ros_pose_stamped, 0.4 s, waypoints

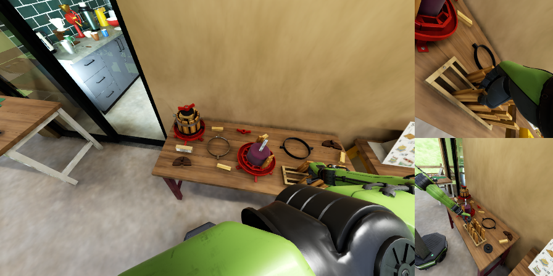R 161 -677 139, -25 -27 -93, 84 -54 -7, 6, tips 15 37 124, 24 58 125, 6 58 125, -10 41 62. Base. Head -23 53. Camera 119 -30 869, 56 -24 -80, -39 -92 0
pose: {position: {x: 0.1611, y: -0.6767, z: 0.1388}, orientation: {x: 0.858, y: 0.478, z: -0.178, w: 0.057}}
gripper: {position: 0.0057}
thumb: {thumb_x: 0.0153, thumb_y: 0.0373, thumb_z: 0.1242}
index: {index_x: 0.0240, index_y: 0.0578, index_z: 0.1252}
middle: {middle_x: 0.0063, middle_y: 0.0582, middle_z: 0.1249}
ring: {ring_x: -0.0099, ring_y: 0.0407, ring_z: 0.0619}
base: {forward: 0.0000, left: 0.0000, turn_left: 0.000}
head: {pan: -0.400, tilt: 0.919}

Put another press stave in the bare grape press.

pose: {position: {x: 0.1619, y: -0.6775, z: 0.1445}, orientation: {x: 0.858, y: 0.478, z: -0.179, w: 0.056}}
gripper: {position: 0.0000}
thumb: {thumb_x: 0.0160, thumb_y: 0.0489, thumb_z: 0.1201}
index: {index_x: 0.0228, index_y: 0.0513, index_z: 0.1228}
middle: {middle_x: 0.0060, middle_y: 0.0530, middle_z: 0.1230}
ring: {ring_x: -0.0099, ring_y: 0.0417, ring_z: 0.0574}
head: {pan: -0.399, tilt: 0.920}
